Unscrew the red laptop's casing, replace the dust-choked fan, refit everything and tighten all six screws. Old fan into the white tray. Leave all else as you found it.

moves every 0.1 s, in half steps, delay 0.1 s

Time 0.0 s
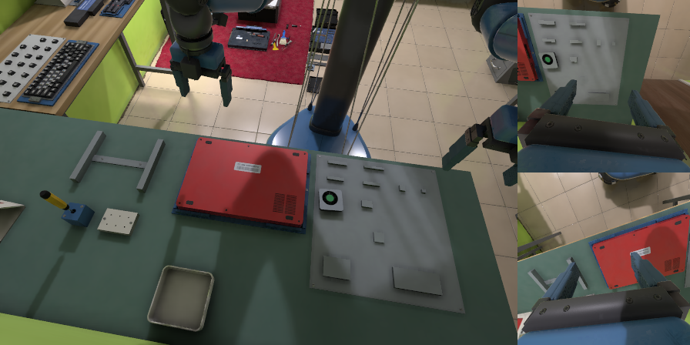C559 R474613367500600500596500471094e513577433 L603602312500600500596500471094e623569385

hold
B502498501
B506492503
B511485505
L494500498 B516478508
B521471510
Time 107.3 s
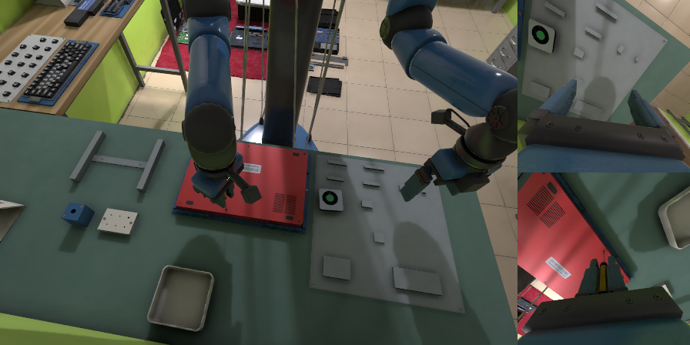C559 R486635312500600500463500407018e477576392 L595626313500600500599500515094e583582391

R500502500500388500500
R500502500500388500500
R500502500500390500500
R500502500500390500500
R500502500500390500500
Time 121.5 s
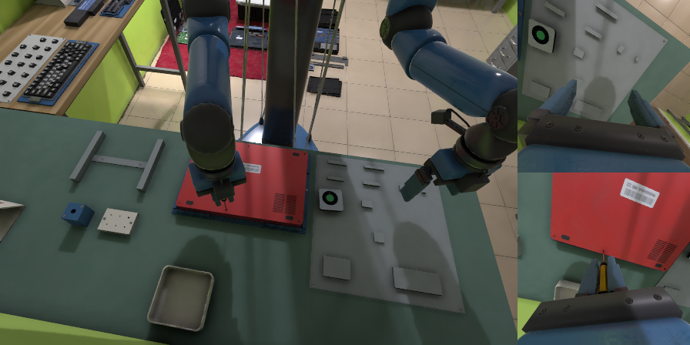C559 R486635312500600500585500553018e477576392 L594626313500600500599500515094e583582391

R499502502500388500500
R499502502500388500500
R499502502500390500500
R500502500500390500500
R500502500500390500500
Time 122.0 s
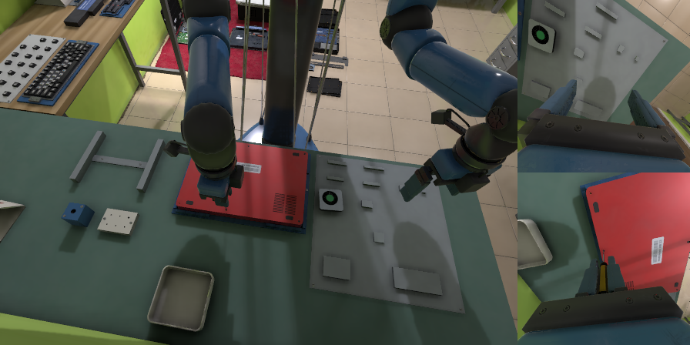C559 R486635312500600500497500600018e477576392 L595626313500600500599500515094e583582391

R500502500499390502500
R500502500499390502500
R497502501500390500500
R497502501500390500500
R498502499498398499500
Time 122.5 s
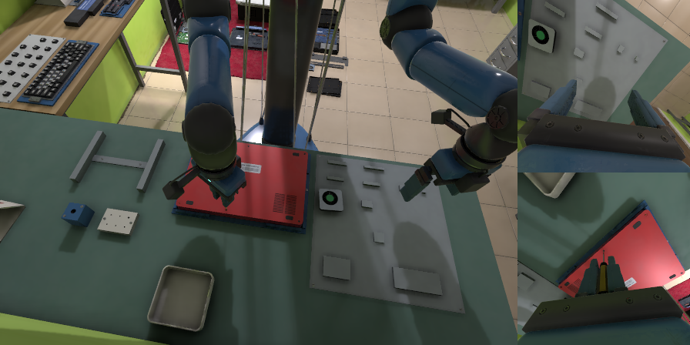C559 R486635312500600500412500548018e477576392 L595626313500600500599500515094e583582391

R500502500500436500500
hold
R500502500500496500500
hold
hold
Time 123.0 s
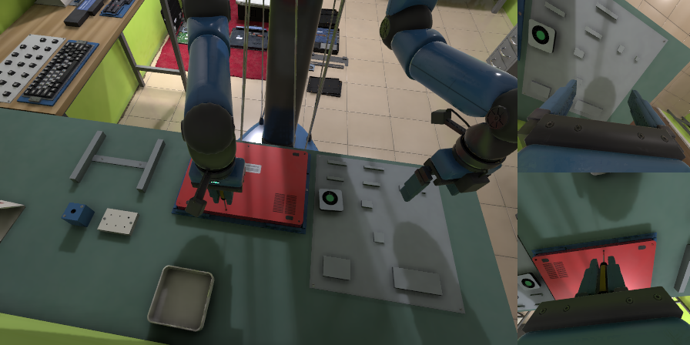C559 R486635312500600500401500511018e477576392 L594626313500600500599500515094e583582391

R500498500
R500494500500508500500
R500492500500546500500
R500496500500588500500
R500500500500606500500
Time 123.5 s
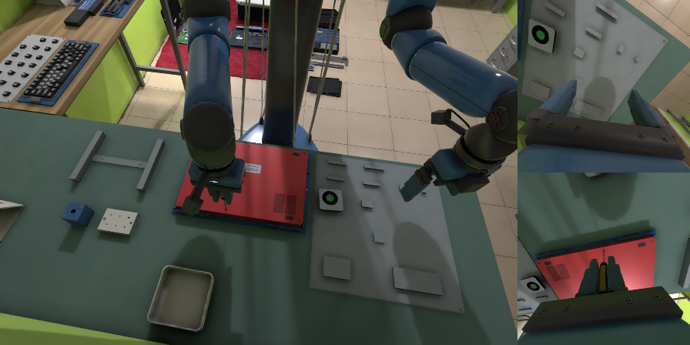C559 R486634312500600500406500534018e477576392 L594626313500600500599500515094e583582391

R500500500500608500500
R500498500500608500500
R500498500500610500500
R500500500500610500500
R500500500500608500500
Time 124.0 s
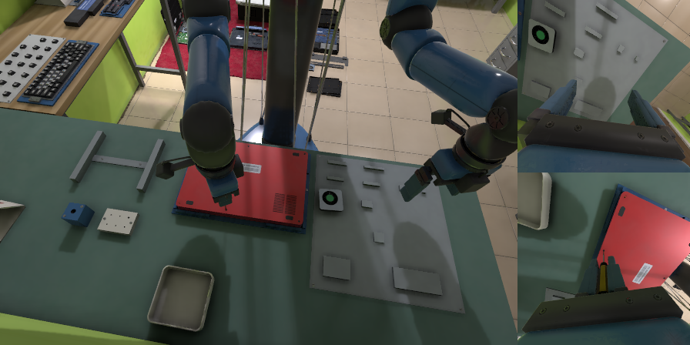C559 R486634312500600500482500598018e477576392 L594626313500600500599500515094e583582391

R500500500500610500500
R500500500500610500500
R500500500500608500500
R500498500500608500500
R500498500501610498500
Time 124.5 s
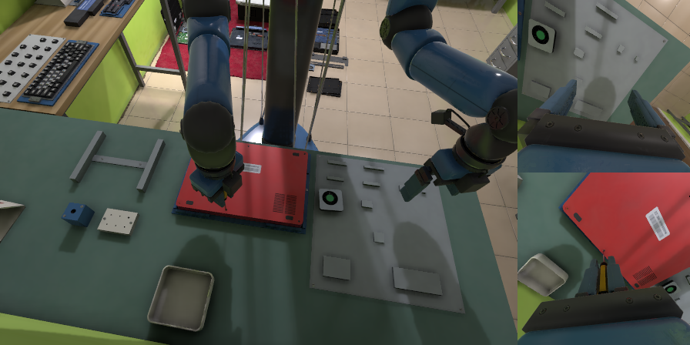C559 R486634312500600499569501573018e477576392 L594626313500600500599500515094e583582391

R500498500501610498500
R499500502500608500500
R499500502500608500500
R500500500500608500500
R500498500500610500500
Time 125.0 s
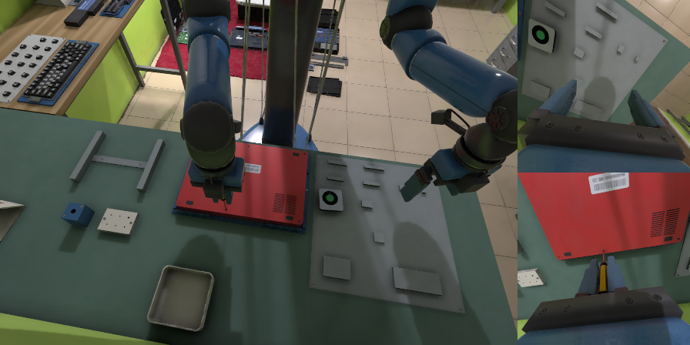C559 R486634312500600500597500477018e477576392 L594626313500600500599500515094e583582391

R500498500500610500500
R499500502500608500500
R499500502500608500500
R500500500500610500500
R500498500500610500500
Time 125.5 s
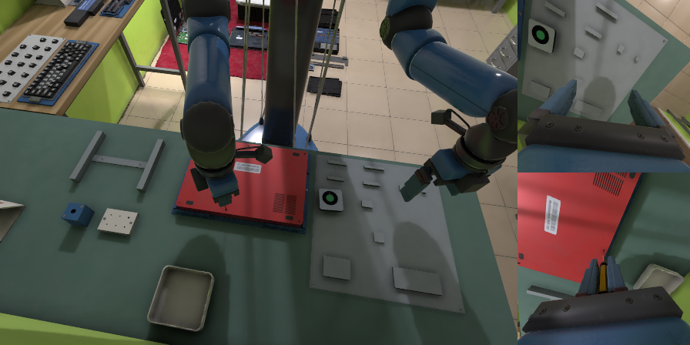C559 R486634312500600500529500404018e477576392 L594626313500600500599500515094e583582391

R500498500500610500500
R500500500500610500500
R502500501500608500500
R501500503498608499500
R499502502500602500500
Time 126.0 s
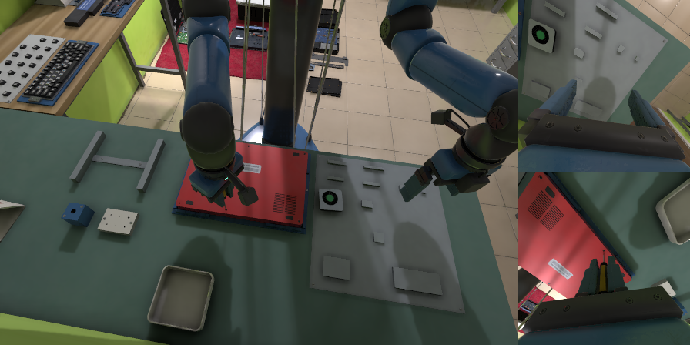C559 R486634312500600500432500427018e477576392 L594626313500600500599500515094e583582391

R500504500500564500500
R500504500500514500500
R500504500500456500500
R500502500500412500500
R500502500500394500500
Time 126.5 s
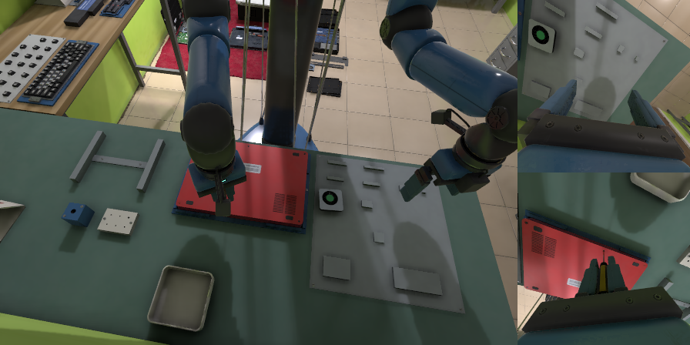C559 R486635312500600500411500454018e477576392 L594626313500600500599500515094e583582391

R500502500500390500500
R500502500500390500500
R500502500500390500500
R500502500500390500500
R500502500498390499500
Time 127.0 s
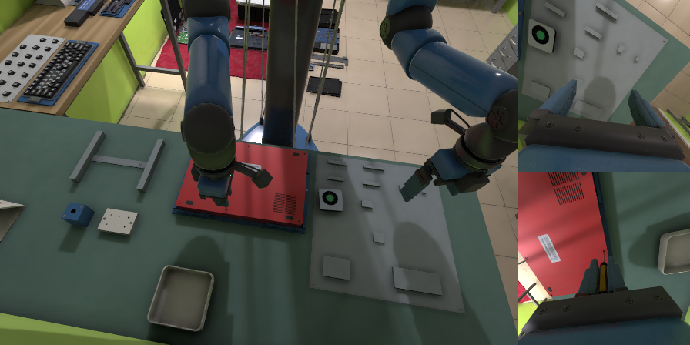C559 R486635312500600500504500400018e477576392 L594626313500600500599500515094e583582391

R500502500498388499500
R500502500500388500500
R500502500500390500500
R500502500500390500500
R500502500500390500500
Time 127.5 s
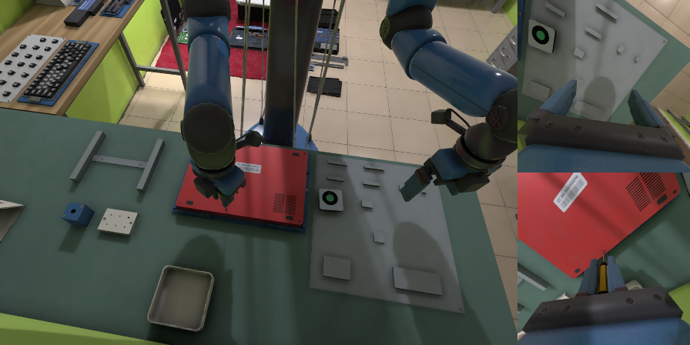C559 R486635312500600500583500444018e477576392 L594626313500600500599500515094e583582391

R500502500500390500500
R500502500500390500500
R500502500500390500500
R500502500498390499500
R500502500498390499500
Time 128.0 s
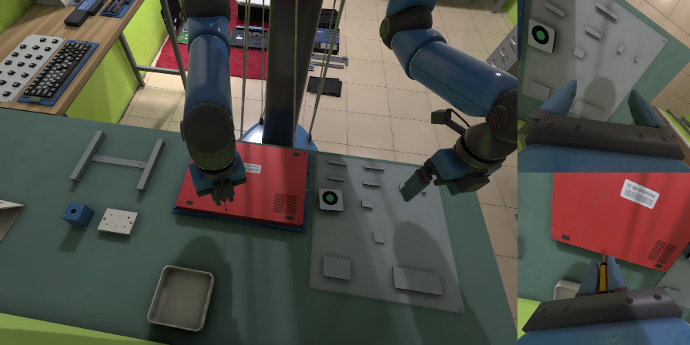C559 R486635312500600500585500553018e477576392 L594626313500600500599500515094e583582391

R500502500499390502500
R500502500499390502500
R500502500500390500500
R500502500500390500500
R500502500500390500500
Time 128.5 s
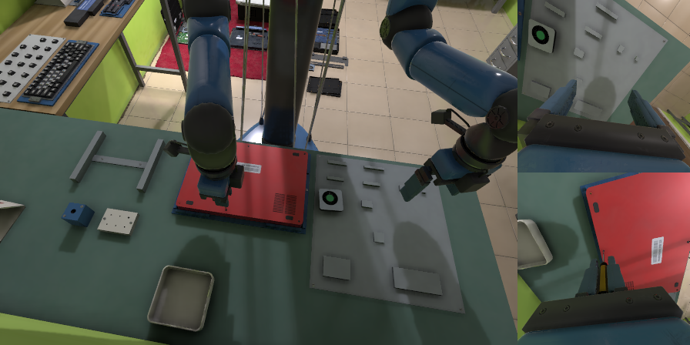C559 R486635312500600500497500600018e477576392 L595626313500600500599500515094e583582391

R500502500500390500500
R500502500500390500500
R499502502498390499500
R499502502498390499500
R500502500500398500500
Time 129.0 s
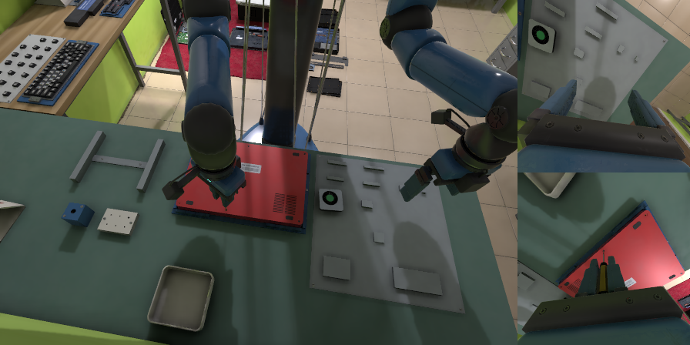C559 R486635312500600499412500547018e477576392 L595626313500600500599500515094e583582391

R500502500500438500500
R500502500500478500500
hold
hold
R500498500
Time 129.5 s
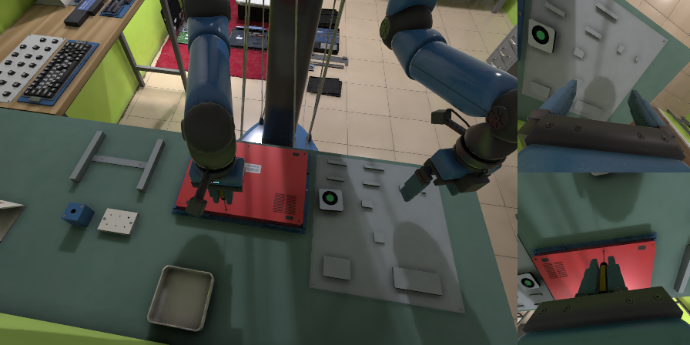C559 R486635312500600500401500510018e477576392 L594626313500600500599500515094e583582391

R498492499
R498486499
R499484502
R501484503
R500484504
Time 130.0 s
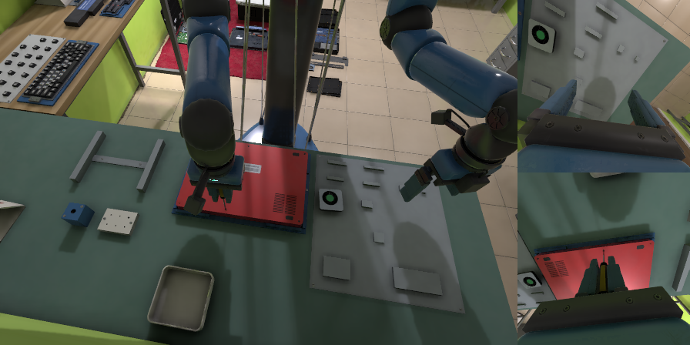C559 R486632312500600499401500511018e477576392 L594626313500600500599500515094e583582390

R501488503
hold
hold
hold
R480500496500520500500
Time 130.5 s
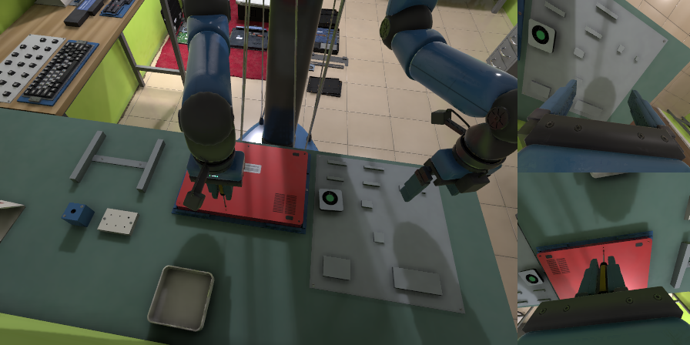C559 R486630313500600500401500511018e477576392 L594626313500600500599500515094e583582391

R457500494500542500500
R439500491500558500500
R430500487500570500500
R426500485500574500500
R425500487500574500500
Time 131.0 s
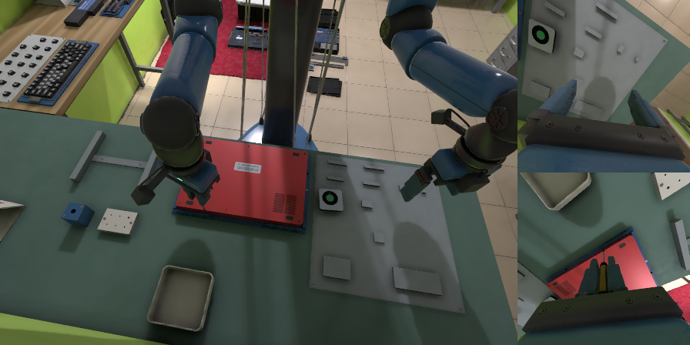C559 R470630310500600500422500562018e472575390 L594626313500600500599500515094e583582391

R425500487500574500500
R425500487500574500500
R425500487501574503500
R426498485501574503500
R426500485500574500500
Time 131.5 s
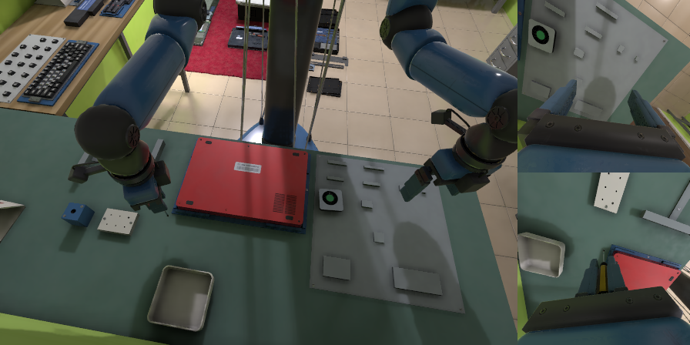C559 R451631306500600500475500597018e465573386 L594626313500600500599500515094e583582391

R427502488500574500500
R427506488499572502500
R430510487499570502500
R442512490500562500500
R455510493500548500500
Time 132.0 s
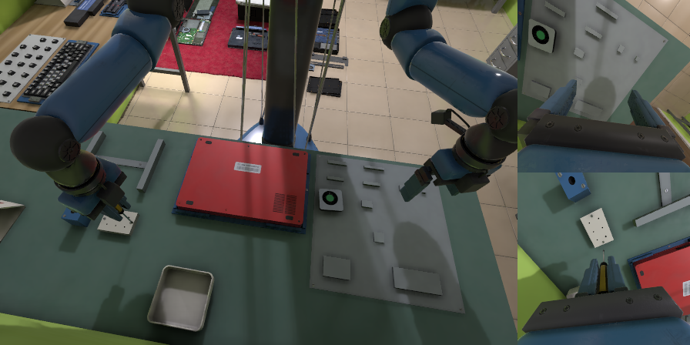C559 R430633302501600500547500588018e455565378 L594626313500600500599500515094e583582391

R476506495499526502500
hold
hold
hold
hold
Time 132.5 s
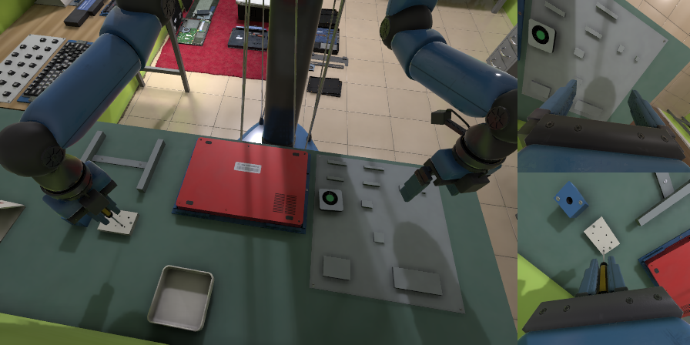C559 R427634302500600500557500582018e453564376 L594626313500600500599500515094e583582391

hold
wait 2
R497504503
R496508505
R496508505
R499508502
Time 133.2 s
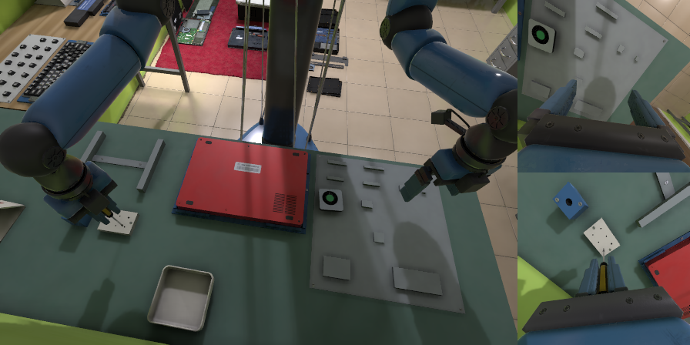C559 R426635302500600500557500582018e453564377 L594626313500600500599500515094e583582391

R500506500
R500504500
hold
R502502501
R502504501
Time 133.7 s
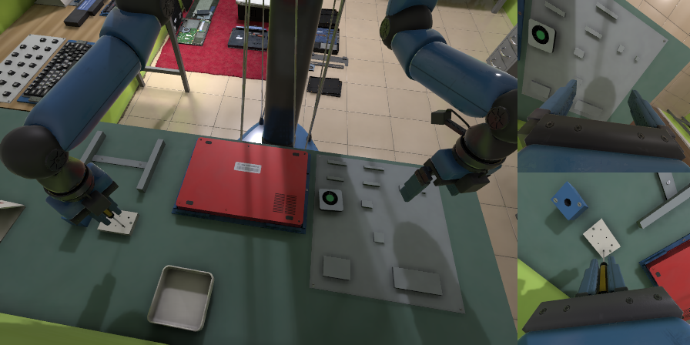C559 R426637302500600500557500582018e453564376 L594626313500600500599500515094e583582391

R500504500
hold
hold
R500500500
R500496500
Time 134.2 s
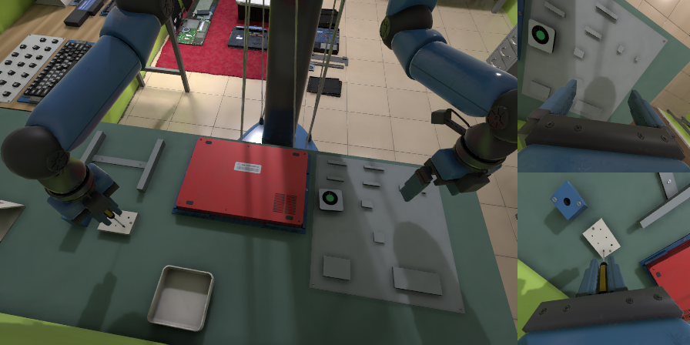C559 R426637302500600500557500582018e453563376 L595626313500600500599500515094e583582391

hold
R500496500
hold
hold
R500500500
R500502500
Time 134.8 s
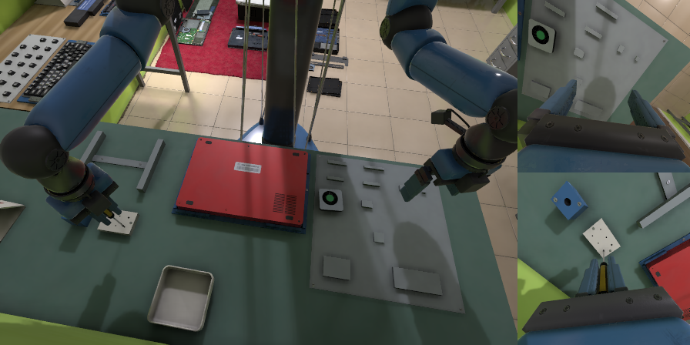C559 R426636302500600500557500582018e453564376 L594626313500600500599500515094e583582391

R500504500
hold
R500502500
hold
hold
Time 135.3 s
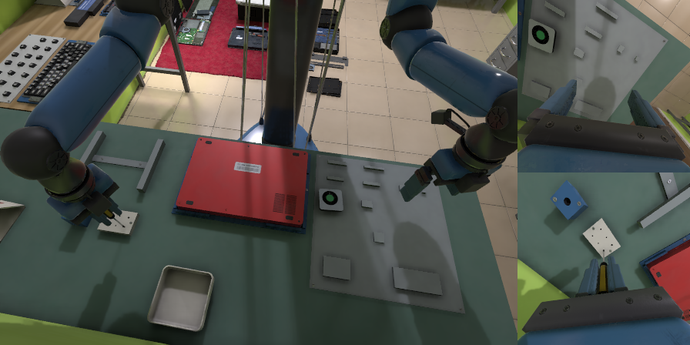C559 R426637302500600500557500582018e453563376 L595626313500600500599500515094e583582391

R500500500
R499496502
hold
R500496500
hold
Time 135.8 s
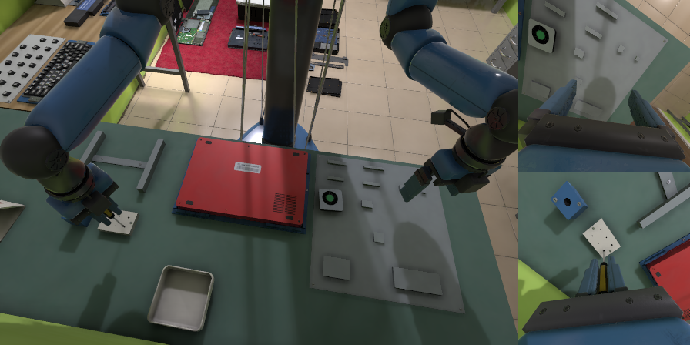C559 R426637302500600500557500582018e453564376 L594626313500600500599500515094e583582391

hold
R502500501
R502502501
R500504500
hold
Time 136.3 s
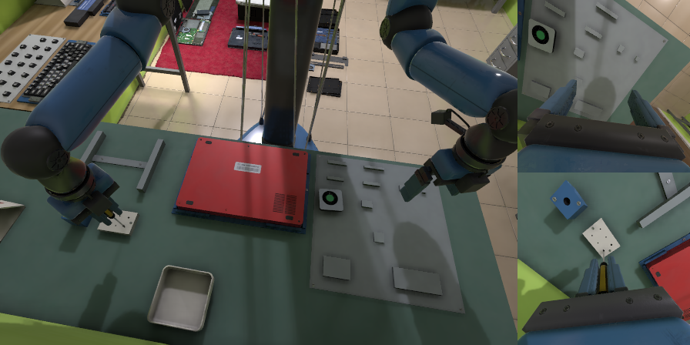C559 R426637302500600500557500582018e453564376 L594626313500600500599500515094e583582391

R500502500
hold
hold
hold
R499502502
R499504502
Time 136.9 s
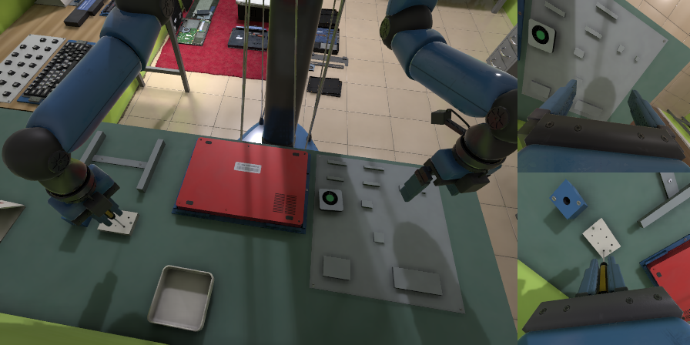C559 R426638302500600500557500582018e453563376 L594626313500600500599500515094e583582391

R500504500
R500502500
R502500501
R506500500
R508500501
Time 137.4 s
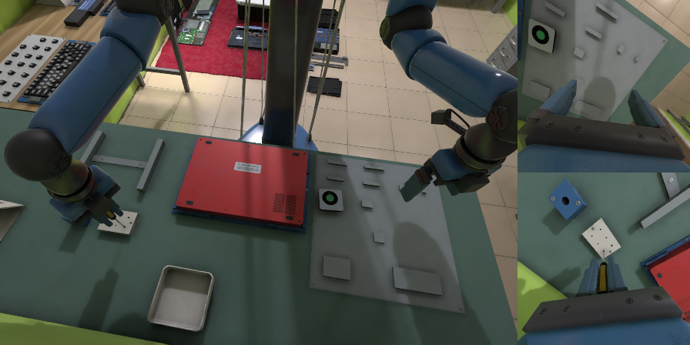C559 R427638302500600500557500582018e453563376 L594626313500600500599500515094e583582391

R508498501
R506492500
R506486500
R506480500
R506478502
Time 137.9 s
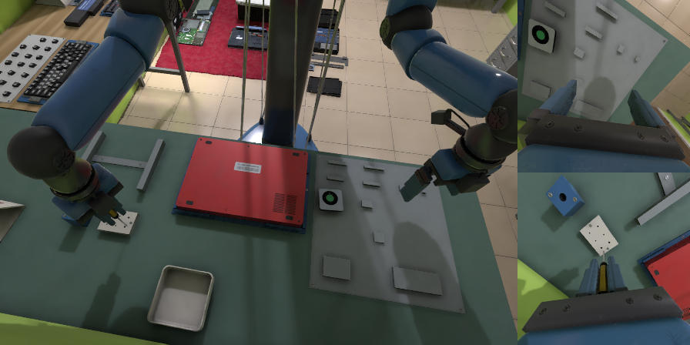C559 R429636302500600500557500582018e454565377 L594626313500600500599500515094e583582391

R506484502501500498500
hold
hold
hold
hold
R511482500500524500500
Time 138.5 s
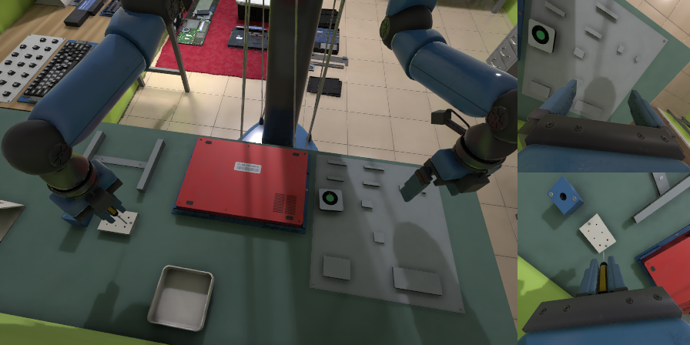C559 R429634302500600500557500582018e454565378 L594626313500600500599500515094e583582391

R525468502500548500500
R546474503500562500500
R563488504500568500500
R574496504502572501500
R577498503502574501500
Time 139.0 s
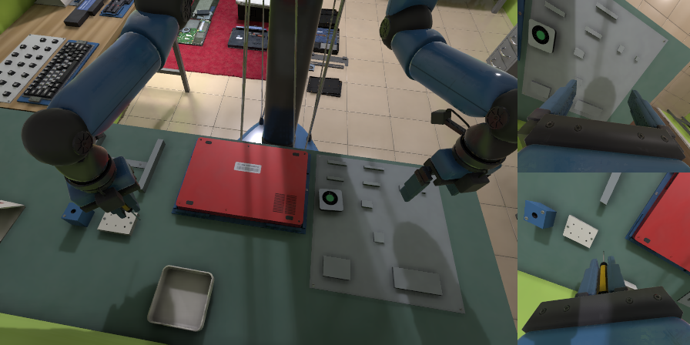C559 R441629303500600500590500544018e459568380 L594626313500600500599500515094e583582391

R575500502500574500500
R575500502500574500500
R576500505501572498500
R574498504498572499500
R574500504498574499500
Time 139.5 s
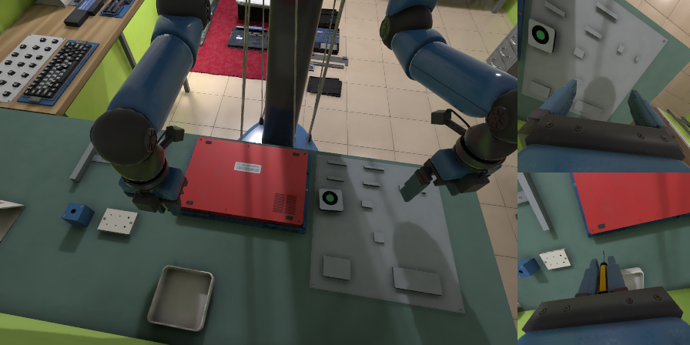C559 R464629304500600500595500469018e470572384 L594626313500600500599500515094e583582390

R577500503501574498500
R577500503501574498500
R575498502500574500500
R574500504500574500500
R574500504500574500500
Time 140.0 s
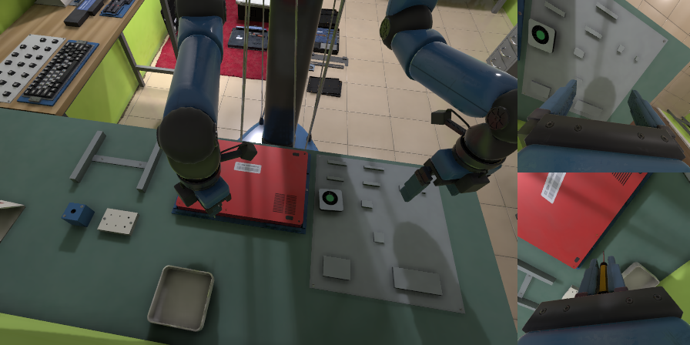C559 R483629304500600500558500419018e476572384 L594626313500600500599500515094e583582391

R574498504500574500500
R577498503500574500500
R577500503498574499500
R575498502498572499500
R575498502501572498500
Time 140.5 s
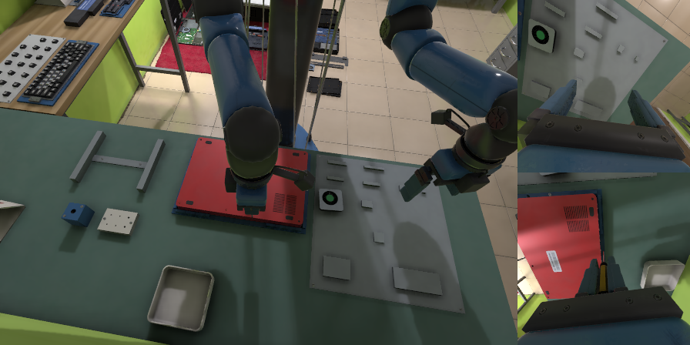C559 R506629305500600500485500401018e486570383 L594626313500600500599500515094e583582391

R574500504501574498500
R574504504500574500500
R572506503498572499500
R561506503498560499500
R547506502500546500500
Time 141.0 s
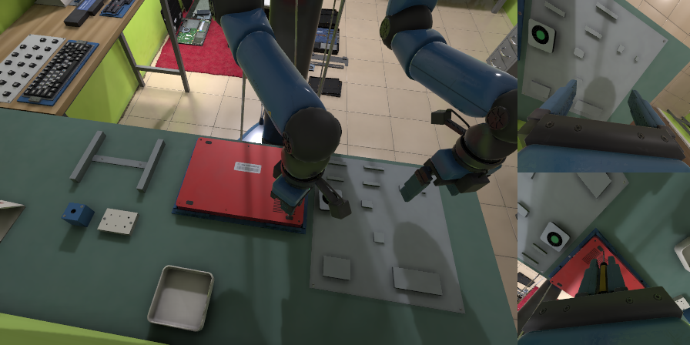C559 R524630306500600500430500428018e493567381 L595626313500600500599500515094e583582391

R525504502500526500500
hold
hold
hold
hold
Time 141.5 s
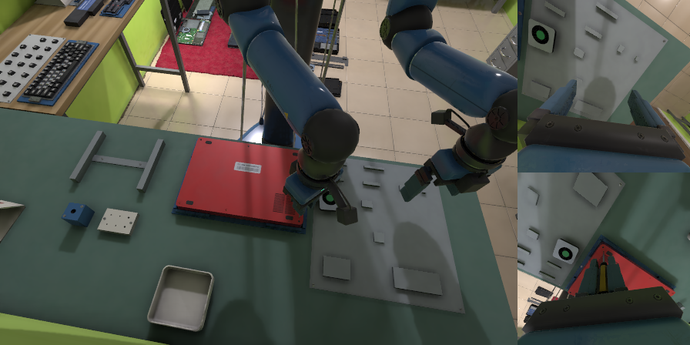C559 R529631306500600500420500440018e496565379 L594626313500600500599500515094e583582391

R503508499
R505516498
R503516497
R501512498
R500508500
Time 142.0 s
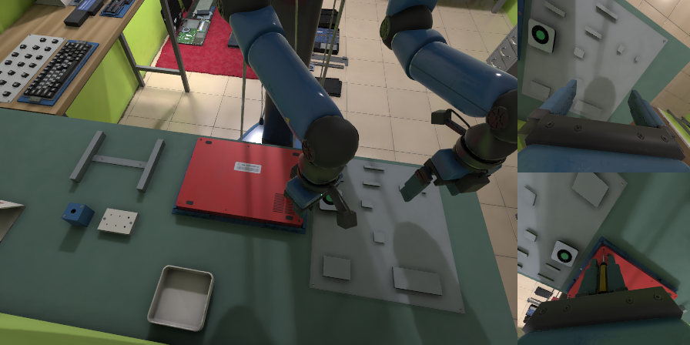C559 R529634306500600500420500440018e497564378 L595626313500600500599500515094e583582391

R500506500
R500504500
R500504500
hold
hold
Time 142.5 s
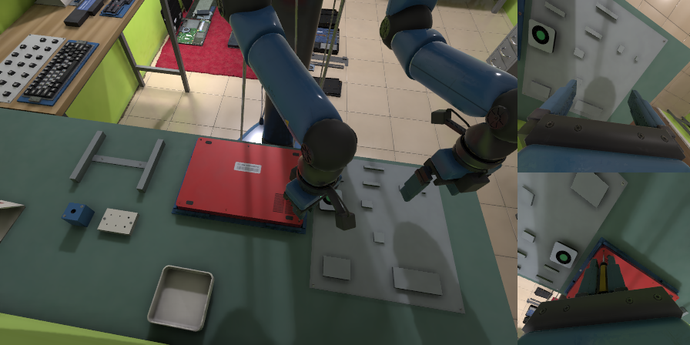C559 R529635306500600500420500440018e497563378 L594626313500600500599500515094e583582391

R500504500500454500500
R500504500500408500500
R497504501500392500500
R497504501500390500500
R499504502502390501500
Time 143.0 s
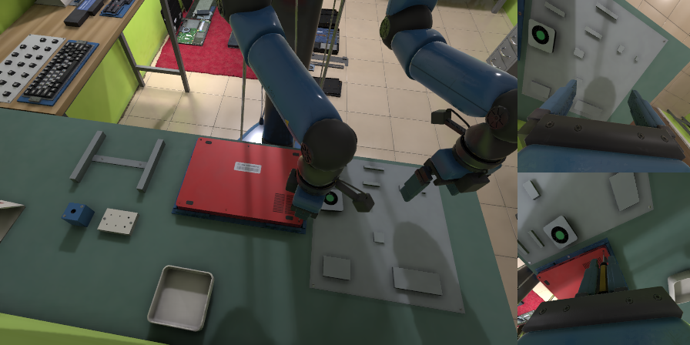C559 R529635306500600499483499401018e497564378 L595626313500600500599500515094e583582391

R500504500502390501500
R500504500500390500500
R500504500500390500500
R500504500500390500500
R500504500500392500500
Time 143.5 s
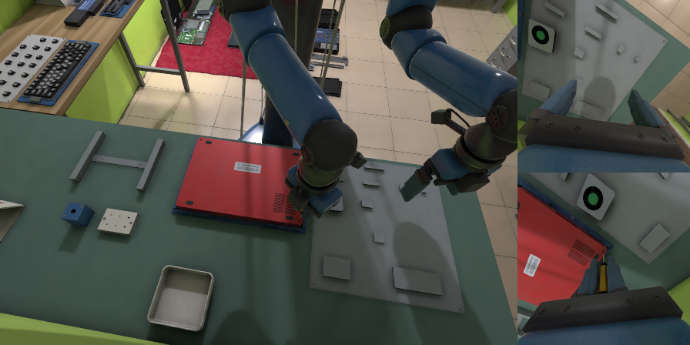C559 R529635305500600500570500428018e497563378 L594626313500600500599500515094e583582391

R499504502500392500500
R500504500500390500500
R500504500500390500500
R500504500500390500500
R500504500500390500500
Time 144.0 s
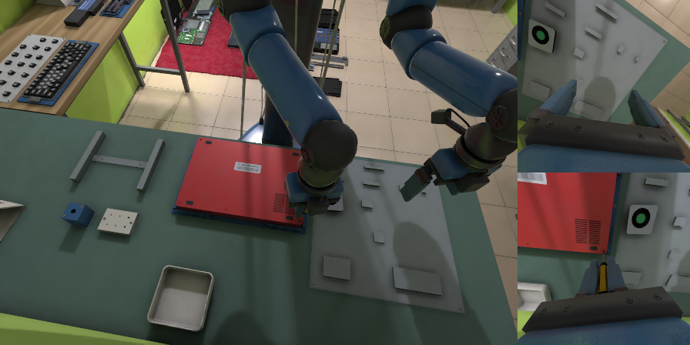C559 R530635305501600500597499524018e497563377 L594626313500600500599500515094e583582391

R500504500500392500500
R499504502500390500500
R499504502498390499500
R499504502498390499500
R500504500500390500500
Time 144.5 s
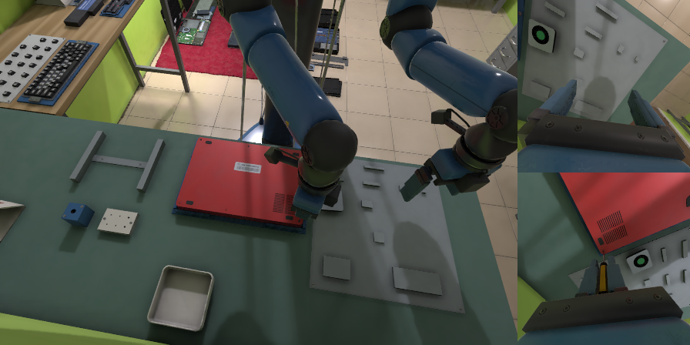C559 R530635306501600500518500598018e497563378 L594626313500600500599500515094e583582391

R500504500500392500500
R500504500498392499500
R499504502498390499500
R499504502498390499500
R499504502500390500500
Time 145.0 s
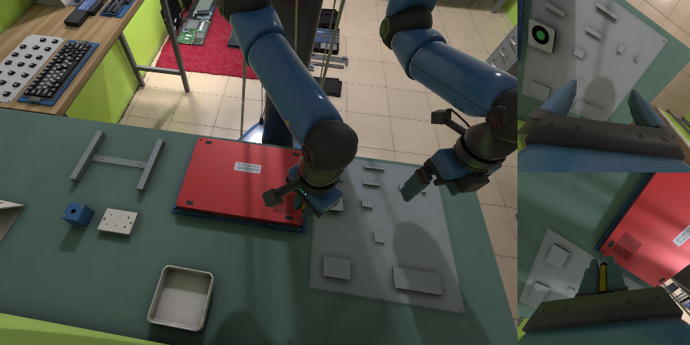C559 R530635306500600500424500565018e497563378 L594626313500600500599500515094e583582391

R500504500500390500500
R498504499500390500500
R498504499500400500500
R500504500498438499500
R500504500498478499500
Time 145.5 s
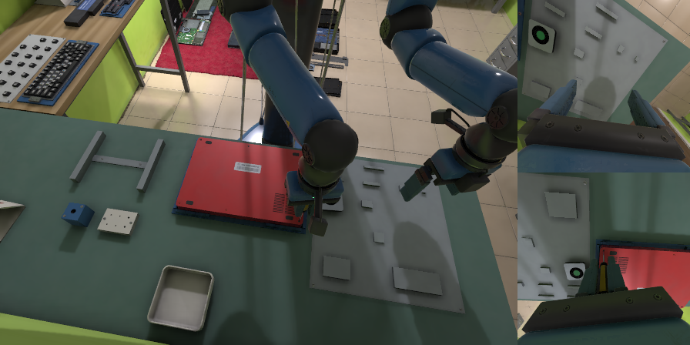C559 R530635306500600500402500482018e497563378 L595626313500600500599500515094e583582391

hold
hold
R499498502
R499494502500508500500
R500494500500546500500
R500498500500588500500
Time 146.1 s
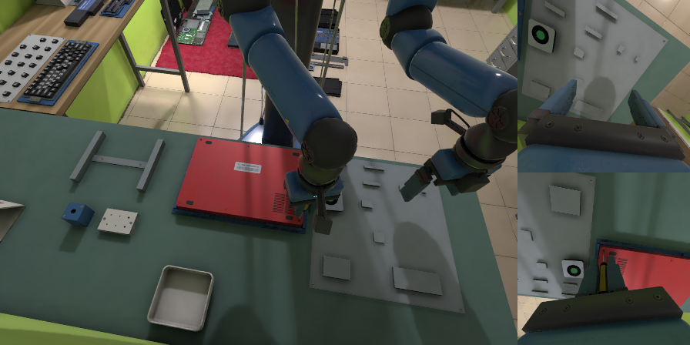C559 R529635306500600500402500483018e497564379 L595626313500600500599500515094e583582391

R500498500500606500500
R500498500500608500500
R503498499500608500500
R503500499500608500500
R500500500500610500500
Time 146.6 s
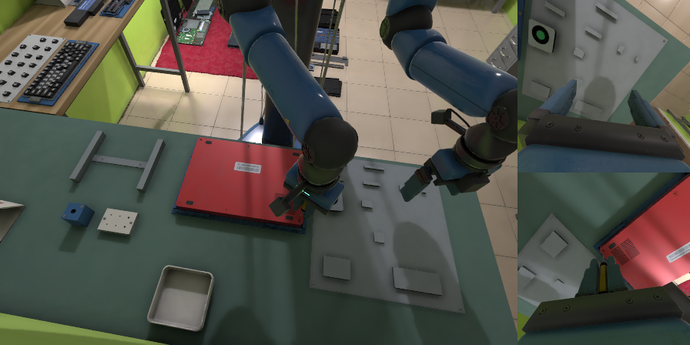C559 R530634306500600500436500577018e497563378 L594626313500600500599500515094e583582391

R500500500500610500500
R500498500500608500500
R500498500500608500500
R498500499500610500500
R498500499500610500500
